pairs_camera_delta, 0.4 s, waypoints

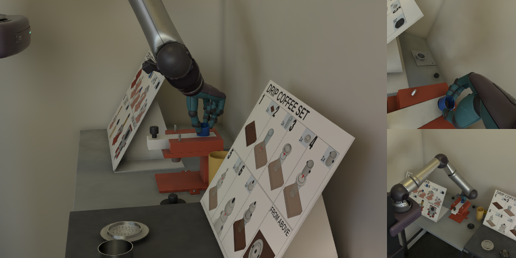R 26 -9 1474, 6 90 43, 59 -38 71, 23, tips 15 27 124, 24 66 125, 7 64 125, -10 43 56, -22 42 50. Base. Camera 509, -1 -96 -28

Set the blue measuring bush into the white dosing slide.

position x=+0 y=+8 z=+6 rotation rx=-9.7 ry=+0.5 rz=-1.3 grip=-15 thumb thumb_x=+2 thumb_y=+23 thumb_z=-8 index index_x=-2 index_y=-13 index_z=-4 middle middle_x=-1 middle_y=-11 middle_z=-5 ring ring_x=+0 ring_y=+0 ring_z=+0 little little_x=+0 little_y=+0 little_z=+0 | base forward=+0 left=+0 turn_left=+0.0
